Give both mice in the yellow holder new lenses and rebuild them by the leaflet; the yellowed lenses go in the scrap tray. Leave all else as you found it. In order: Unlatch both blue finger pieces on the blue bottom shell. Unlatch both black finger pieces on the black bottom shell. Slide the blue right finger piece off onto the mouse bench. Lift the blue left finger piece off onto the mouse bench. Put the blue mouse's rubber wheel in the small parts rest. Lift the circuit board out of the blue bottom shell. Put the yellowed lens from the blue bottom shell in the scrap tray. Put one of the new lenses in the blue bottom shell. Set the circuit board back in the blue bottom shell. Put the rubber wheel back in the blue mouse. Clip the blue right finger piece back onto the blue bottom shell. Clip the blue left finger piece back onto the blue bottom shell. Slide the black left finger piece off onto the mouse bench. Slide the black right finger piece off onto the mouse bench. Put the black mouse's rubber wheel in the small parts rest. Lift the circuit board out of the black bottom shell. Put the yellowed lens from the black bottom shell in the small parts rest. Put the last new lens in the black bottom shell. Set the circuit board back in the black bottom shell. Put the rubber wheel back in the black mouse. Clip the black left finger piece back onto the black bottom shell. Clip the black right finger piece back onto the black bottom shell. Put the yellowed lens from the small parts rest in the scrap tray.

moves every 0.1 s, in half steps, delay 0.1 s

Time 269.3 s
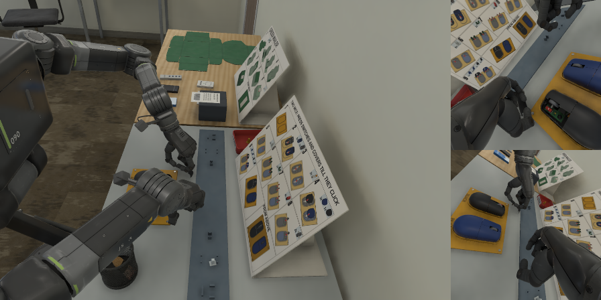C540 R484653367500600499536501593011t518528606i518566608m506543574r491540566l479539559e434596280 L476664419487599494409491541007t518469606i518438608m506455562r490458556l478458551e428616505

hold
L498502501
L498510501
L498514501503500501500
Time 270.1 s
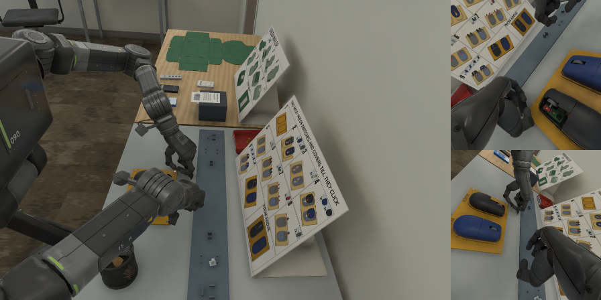C540 R484653367500600499536501593011t518528606i518566608m506543574r491540566l479539559e434596280 L476667418487599495409490541007t518469606i518438608m506455562r490458556l478458551e428616504

hold
hold
R493500508500506500500 Lt500496499i500505498
R487502518501514502500 Lt500499499i500502499
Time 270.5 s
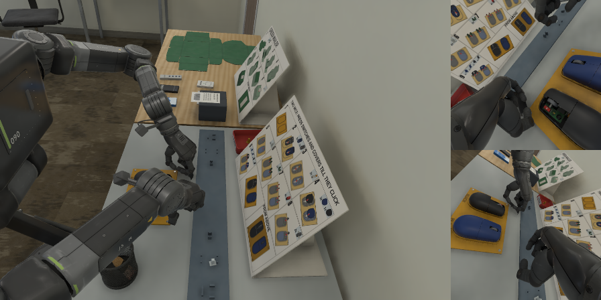C540 R484653367500600499536501593011t518528606i518566608m506543574r491540566l479539559e434596280 L476667419487599495409490541007t518469607i518438608m506455562r490458556l478458551e428616504

R480504531502524504500 Lt500501500i500499500
R476504540500532504500 Li500498500
R472506546500536504500 L498492501t500503500i500497500
R470504547502538504500 L498484501t500504500i500495500m500501504r500502502l500501501
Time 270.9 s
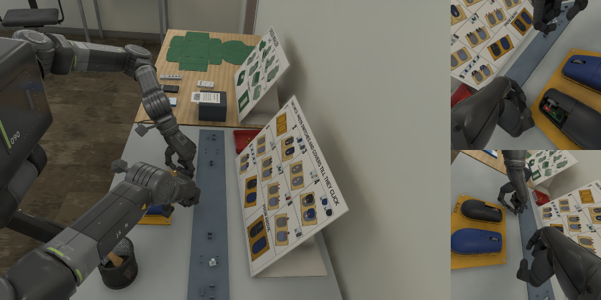C540 R479654374497600500554502584011t518528606i518566608m506543574r491540566l479539559e437596282 L476667419487599495409490541010t518470607i518436608m506455562r490458556l478458551e428616504

R470506547502540504500 L499476498m500501506r500502506l501502505
R470506547500540504500 L498472501500502500500m500500506r500500505l501501504
R470506547500540504500 L501476506499508498500m500500506r500500503l501501506
R470506547502540504500e531514547 L505482518498516496500i499500500m500500505r500500502
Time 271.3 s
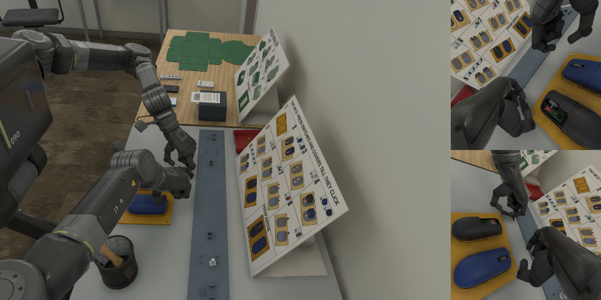C540 R474655384494600502575503566011t518528606i518566608m506543574r491540566l479539559e442600289 L476663419487599495410491543015t518473607i518432608m506456569r490459561l478460556e428614505

R470506547502540504500 L508484528500524496500m500501504r500500502l501501503
R472504546502538504500 L507482535502532495500m500501503r500500502l500500501
R470504547501538506500 L508480537501536493500r500500502l500500501
R472506546501538506500 L509480538499536494500m500500501r500500502
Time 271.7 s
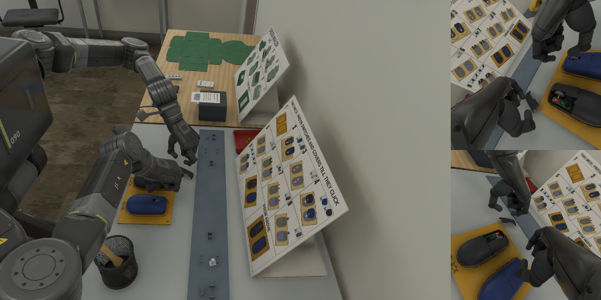C540 R468657393492600505590505544011t518528606i518566608m506543574r491540566l479539559e448603300 L478660425490599498420494560014t518474607i517432608m506457574r490459564l478461559e424610510

R472506546502538504500 L510478540499536494500r500500502
R471506544502538504500 L510480540501536493500
R469506544500538504500e523518578 L509480538501536493500
R470506543500538504500e519516580 L511478537501538493500
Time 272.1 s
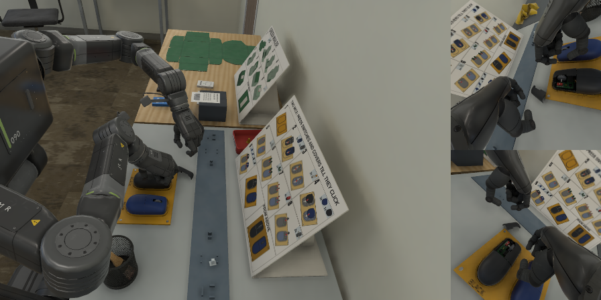C540 R462658402490599508598508519011t518528606i518566608m506543574r491540566l479539559e453608314 L480656433494600500437497578014t518474607i517432608m506457574r490459565l478461559e420607514

R476510535499532503500 L511478537498536492500
R482514525501522502500 L509480534498534492500
R490510512501512502500 L505484527500528496500
L504488516503520496500
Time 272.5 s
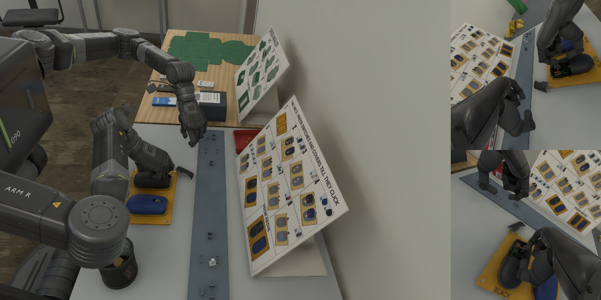C540 R459661408490599510599510503011t518528606i518566608m506543574r491540566l479539559e454611324 L482653441499600499456500590014t518474607i517432608m506457574r490459566l478461559e418605516

L501492506501510497500
hold
L498498501
hold
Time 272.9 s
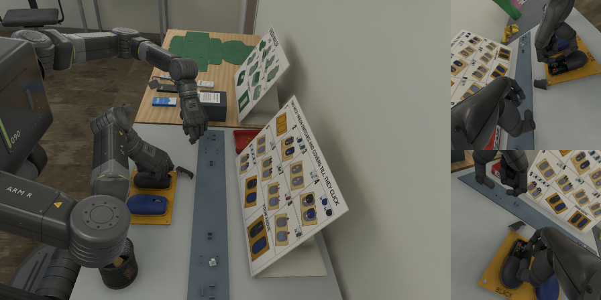C540 R459661408490599510599510502011t518528606i518566608m506543574r491540566l479539559e454611325 L482652442500600500460500592014t518474607i517432608m506457574r490459566l478461559e418605516

hold
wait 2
R498498496 L497498495
R500498496
hold
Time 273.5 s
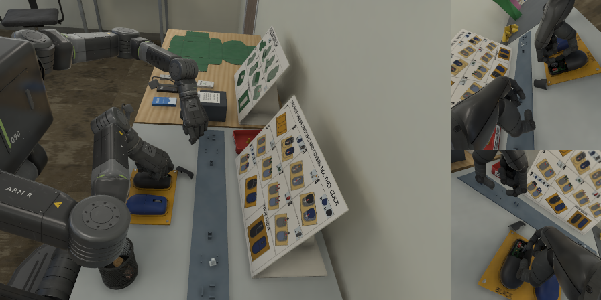C540 R459661408490599510599510502011t518528606i518566608m506543574r491540566l479539559e454611324 L482652441500600500460500592014t518474607i517432608m506457574r490459566l478461559e418605516

hold
hold
R497504499
R497510499499498498500
R496514497
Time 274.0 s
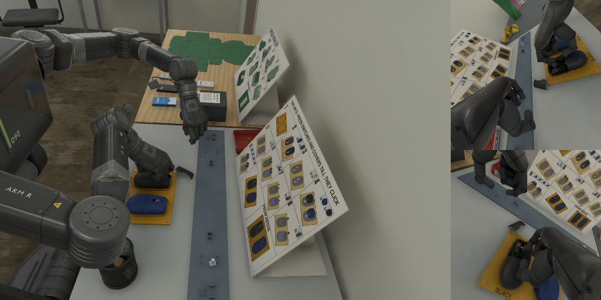C540 R459662408490599510599510503011t518528606i518566608m506543574r491540566l479539559e454612324 L482652441500600500460500592014t518474607i517432608m506457574r490459566l478461559e418605516

R498512496
R499506498502498499500
hold
hold
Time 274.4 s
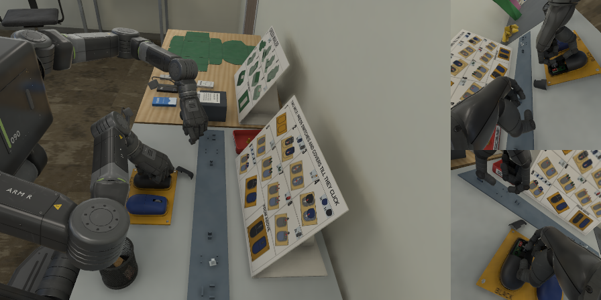C540 R459663408491599510600509504011t518528606i518565607m506543574r491540566l479539559e454613324 L482652441500600500460500592014t518474607i517432608m506457574r490459566l478461559e418605516

Rt500503500i500498500
Rt500505500i500496500
Ri500496500
Ri500496500
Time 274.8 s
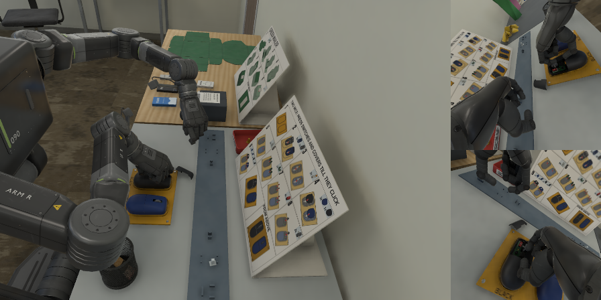C540 R459663408491599510599509504007t517531606i518562608m506543574r491540566l479539559e454613324 L482652441500600500460500592014t518474607i517432608m506457574r490459566l478461559e418605516

Rt500499500i500499500
Rt500501499i500497498m500500499r500500499l500500499
Rt501504498i501495497m500500497r500500497l500500497
hold
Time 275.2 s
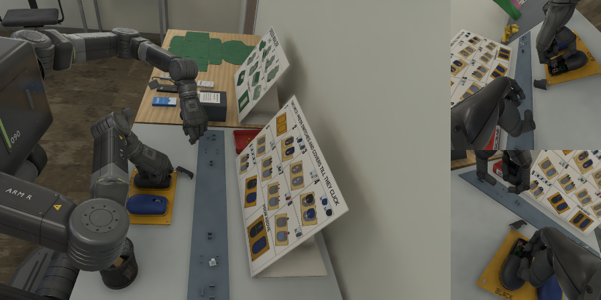C540 R459663408490599510599509504007t518531606i518562607m506543573r491540564l479539558e454613324 L482652441500600500460500592014t518474607i517432608m506457574r490459566l478461559e418605516

R499502498t500505499i501494498m500500497r500500497l501500497
R499502498m500500497r500500497
Rm500500497l500501498
Rm500500497r499500497l500500498
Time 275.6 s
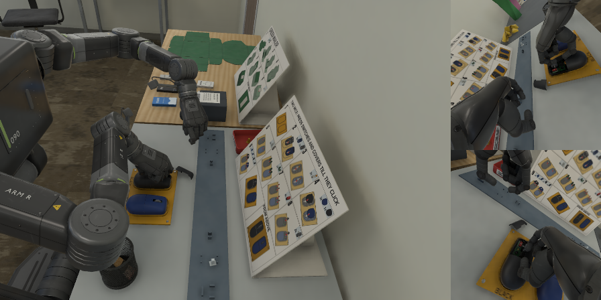C540 R459663408490599510599509504007t518531606i518562608m506543569r491540561l479539555e454613324 L482652441500600500460500592014t518474607i517432608m506457574r490459566l478461559e418605516

hold
Rm500500497r500501497l500501498
hold
hold
R499494498m500501498r499501499l500501499
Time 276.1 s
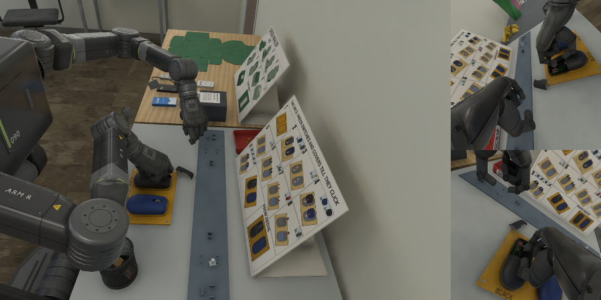C540 R459663408490599510599509504007t518531606i518562608m507543565r490541558l479541552e454613324 L482652441500600500460500592014t518474607i517432608m506457574r490459566l478461559e418605516

R499490498
R497480499
R499474498t500505497m500501499r500501499
R510480493500490500500
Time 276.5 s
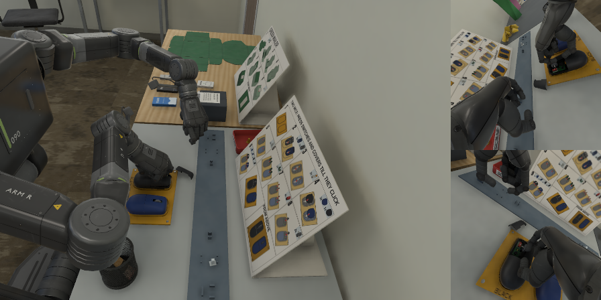C540 R459662408490599510599509504007t518531607i518562608m507544563r490541557l478542552e454612324 L483652441500600500460500592014t518474607i517432608m506457574r490459566l478461559e418605516

R524496485500480500500
R540506477500470500500
R549510472500464500500
R552512470500460500500
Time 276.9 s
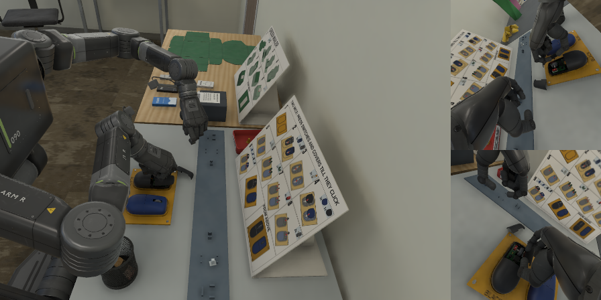C540 R463660406489599509598509516007t518531607i518562608m506545563r490542556l478542551e453610318 L482652441500600500460500592014t518474607i517432608m506457574r490459566l478461559e418605516

R550512471500460500500e486482448
R543512475502466499500e489486461
R532512483502476499500
R515508490502488499500
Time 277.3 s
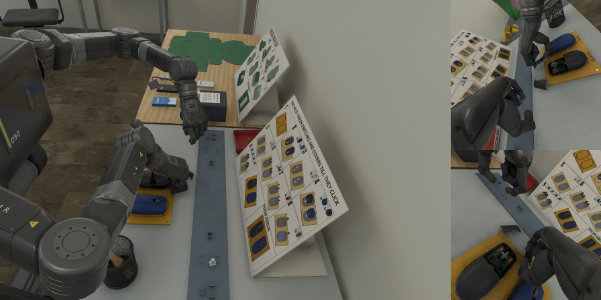C540 R474663401487599505591510541007t518531607i518562608m506545563r490542556l478542551e451607308 L482652441500600500460500592014t518474607i517432608m506457574r490459566l478461559e418605516

R504502495
hold
R499498498500500500500
hold
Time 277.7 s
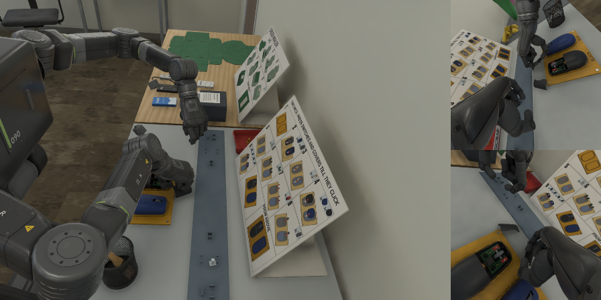C540 R476665400487599505588509546007t518531607i518562608m506545563r490542556l478542551e450607307 L482652441500600500460500592014t518474607i517432608m506457574r490459566l478461559e418605516

hold
R497504499
R499512498
R499516498
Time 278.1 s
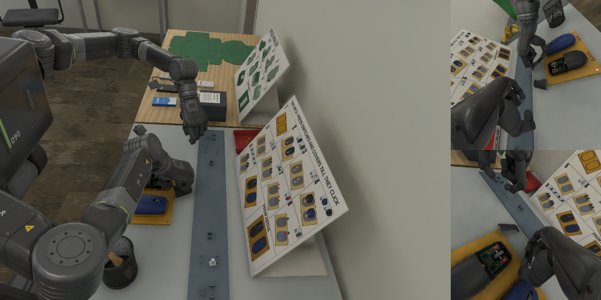C540 R476665400487599505588509546007t518531607i518562608m506545563r490542556l478542551e450608307 L482652441500600500460500592014t518474607i517432608m506457574r490459566l478461559e418605516

R499512498
hold
hold
hold
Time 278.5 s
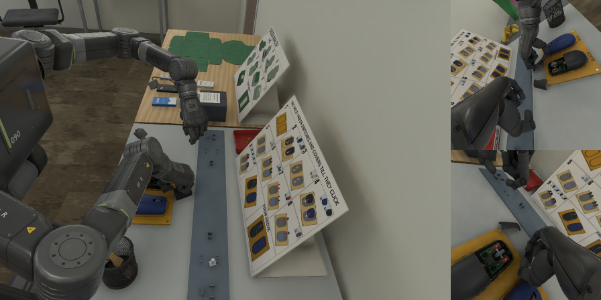C540 R476668400487599505588509546007t518531607i518562608m506545563r490542556l478542551e450609307 L482652441500600500460500592014t518474607i517432608m506457574r490459566l478461559e418605516

Lt500500501i500499502
Lt500506508i498492510
Lt500519516i498478516
Lt499530516i498470513
Lt498529508i500476505
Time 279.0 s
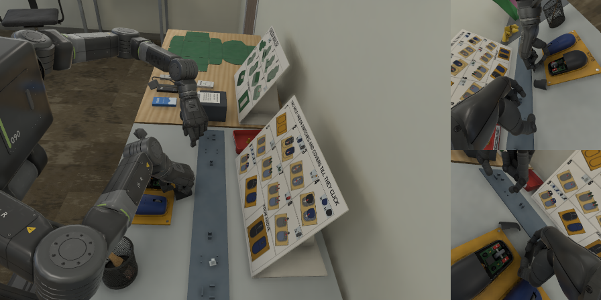C540 R476667400487599505588509546007t518531607i518562608m506545563r490542556l478542551e450609307 L482652441500600500460500592035t518486620i515415623m506457574r490459566l478461559e418605516

Lt498520500i501487499
Li501494498
Lt499504499
hold
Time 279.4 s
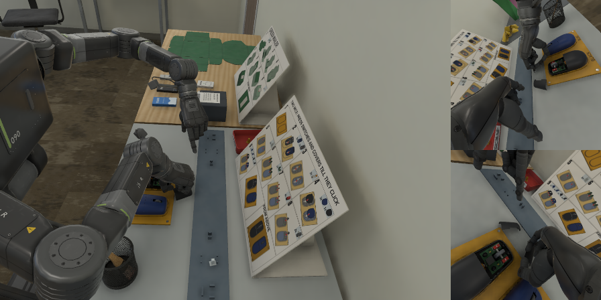C540 R476667400487599505588509546007t518531607i518562608m506545563r490542556l478542551e450609307 L482652441500600500460500592070t515512623i515398625m506457574r490459566l478461559e418605516

Rt500502499i500497499 Lt500494501i500505500
Rt501500500i500499500 Lt500488502i500511501
Rt500499500i500501500 Lt500486501i500510500
Rt500498500i500502500
Rt500497500i500503500 Lt500495499i500507499
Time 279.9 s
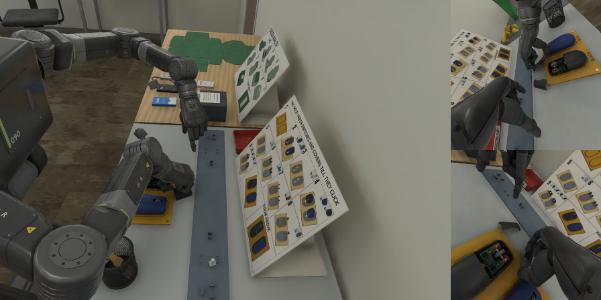C540 R476667400487599505588509546008t518531607i518562608m506545563r490542556l478542551e450609307 L482652441500600500460500592054t515502626i515409626m506457574r490459566l478461559e418605516

Rt499497500i499505500m500499505r500499502l500499503 Lt500496499i500511500
Rm500499506r500498506 Lt500490500i500511500
Rm500500506r500500505l501497504 Lt500490500i500511500
Rm500500506r500500503l501498503 Lt500491500i500512500
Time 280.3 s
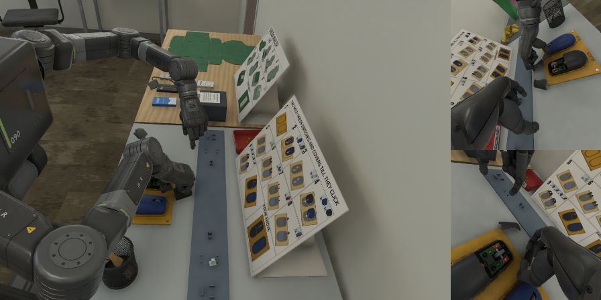C540 R476667400487599505588509546013t517527607i517567608m506544568r490540560l478541554e450609307 L482652441500600500460500592037t515491625i515421626m506457574r490459566l478461559e418605516

Rm500499505r500500502l501499503 Lt500491500i500512500
Rm500499504r500500502 Lt500491500i500512500
Rr500500502l500500502 Lt500490500i500506500
Rr500500502l500500502 Lt500489500i500504500
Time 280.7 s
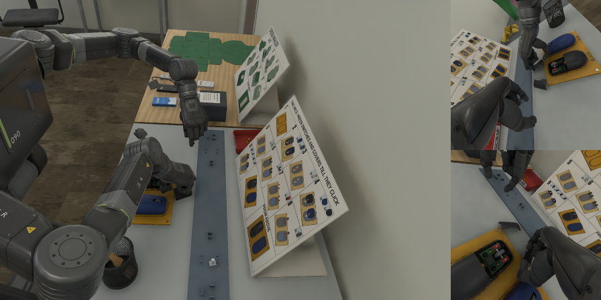C540 R476667400487599505588509546013t517527607i517568608m506543574r490541563l479539557e450609307 L482652441500600500460500592018t515480625i515436626m506457574r490459566l478461559e418605516

Ri500499499r500500502 Lt500496499i500506499
Lt501486496i502516495m500500498r500500498l501500498
Lt500496500i500499500m500499500r500500501l501500500
Lt500492498i500503498m500500499r500501500
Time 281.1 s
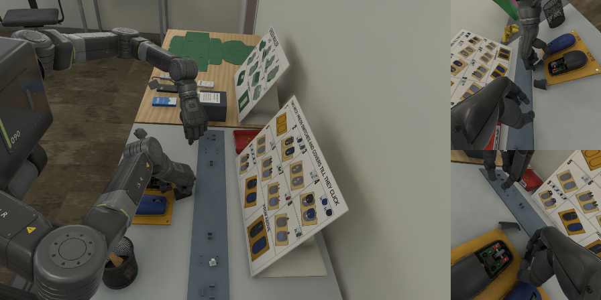C540 R476667400487599505588509546013t517527607i517567608m506543574r490541565l479539559e450609307 L482652441500600500460500592005t516470624i516444624m506457574r490459565l479461559e418605516

Lt499504501i499491502m500500501r500500501
R499494498 L494498489500504500500t499502501
R499490498 L483500473500510500500
R499482498 L471504450497516499500
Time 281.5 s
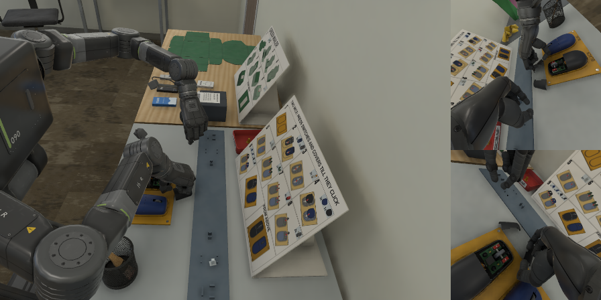C540 R476667400487599505588509546013t517527607i517567607m506543574r490541565l479539559e450609307 L482652441500600500461500592005t515468624i516440625m506456574r490460566l479461559e418605516

R497474499 L461506430497522499500
R498472492500496500500 L456508417497526499500
R501478481499488498500 L454508413497528499500
R506484468501480497500 L453510414496528500500
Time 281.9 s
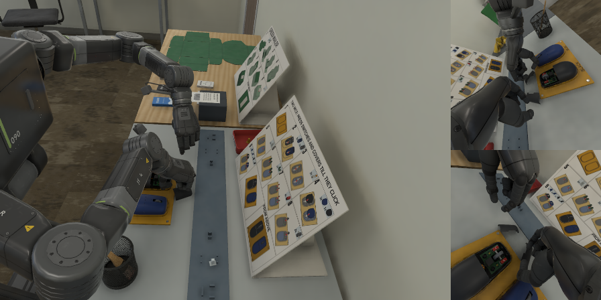C540 R476663399487599505588509547013t517527607i517567607m506543574r490541565l479539559e450606305 L475654427500600498477502597006t515468625i516438625m506456574r490459566l479461559e424609511

R508482455502472495500 L453510414495528498500e537516463
R510480445501466493500e475472443 L458510425495526498500
R510480441499464494500 L469512442497520499500
R511480443499464494500 L480512466498512501500
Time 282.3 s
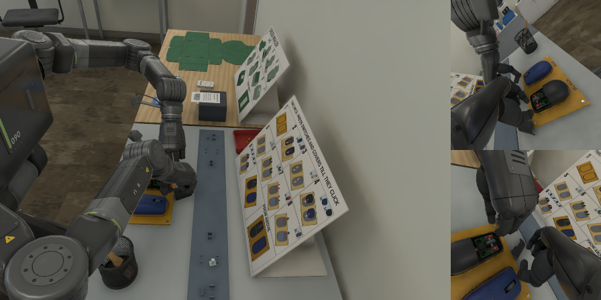C540 R478660391490599503579507561013t517527607i517567607m506543574r490541565l479539559e447603297 L467656412501600495493505600006t515468625i516438625m506456574r490459566l479461559e429611506

R511482443501464493500
R511478444501462493500
R511478444501462493500
R511478444501464493500
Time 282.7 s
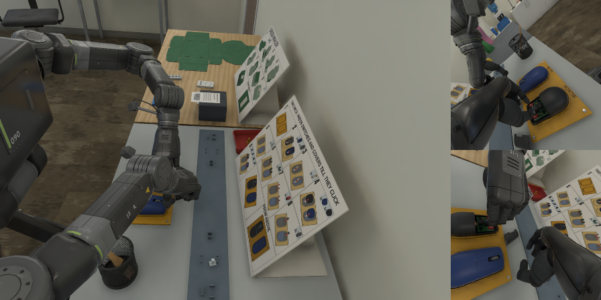C540 R481657380494600501561503579013t517527607i517567607m506543574r490541565l479539559e441598287 L465658408500600494498506600006t515468625i516438625m506456574r490459566l479461559e431613503

R511480444501464493500
R509482452499470494500 L499498498
R506488465500476496500e484494483
R503492480501486497500e494490492
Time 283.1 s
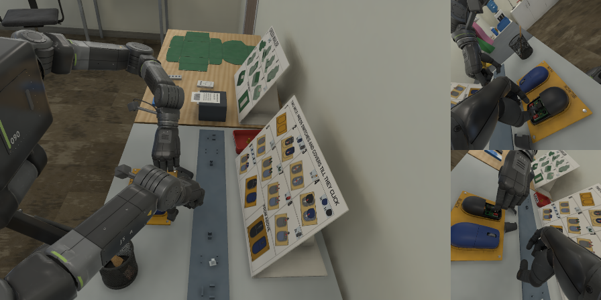C540 R483653369499600500541500591013t517527607i517567607m506543574r490541565l479539559e435597281 L465658408500600494498506600006t515468625i516438625m506456574r490459566l479461559e431613503

Re499494498
hold
hold
R497498499
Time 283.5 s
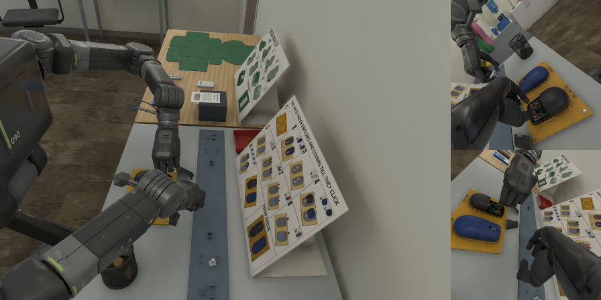C540 R484652367500600501536500593013t517527607i517567607m506543574r490541565l479539559e434596279 L465658408500600494498506600006t515468625i516438625m506456574r490459566l479461559e431613503

L498498501
hold
L499498503
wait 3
L499506503499498498500
L497512504
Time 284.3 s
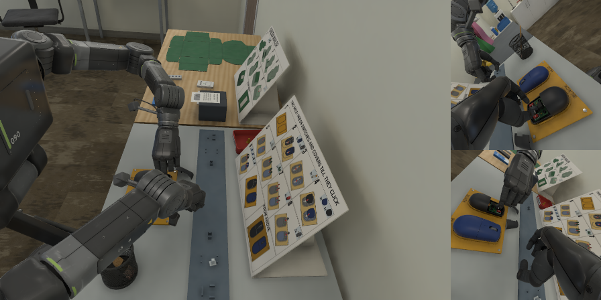C540 R484652367500600501536500593013t517527607i517567607m506543574r490541565l479539559e434596279 L465658408500600494498506600006t515468625i516438625m506456574r490459566l479461559e431613503

L497516504499498498500
L497516504500498500500
L499510503500498500500
hold
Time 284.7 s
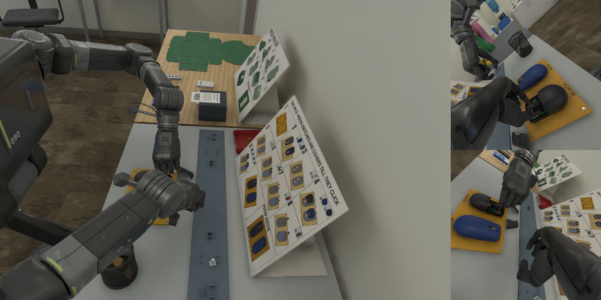C540 R484652367500600500536500593013t517527607i517567607m506543574r490541565l479539559e434596279 L465661409501600494497506600006t515468625i516438625m506456574r490459566l479461559e430615504

hold
hold
Lt500494500i500504500
hold
Li500504500
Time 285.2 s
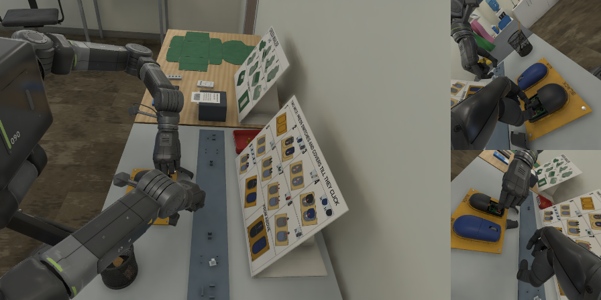C540 R484652367500600501536500593013t517527607i517567607m506543574r490541565l479539559e434596279 L465661409501600494496506600001t515464625i516441625m506456574r490459566l479461559e430615504

Lt500497499
Lt501494498i501505498m500500497r500500498l500500498
Lr500500497
Li501505499m500500497r500500497l500500497
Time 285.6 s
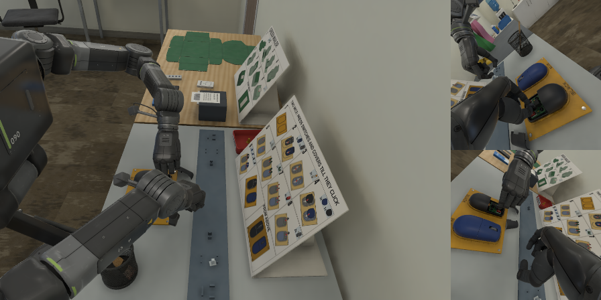C540 R484652367500600501536500593013t517527607i517567607m506543574r490541565l479539559e434596279 L465661409501600494496506600000t515462624i516443625m506456573r490459565l479461558e430615504

Lm500500497r500500497
L497496499m500500497r500500497l500500498
L497492499t500495499m500500497l500499498
L497486499
